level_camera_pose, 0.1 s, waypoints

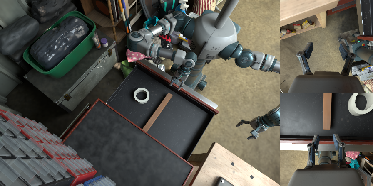R 232 1069 434, -19 94 -29, -85 -1 53, 44. L 619 1097 155, -31 93 -21, -57 0 82, 80. Base. Camera 2055, 1 94 34, 100 -1 0
R558767359481594471415499553044 L655774289469593479443500582080 B500500500

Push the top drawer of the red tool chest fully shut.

R571767363487595471409500542044 L654774289469593479443500582080
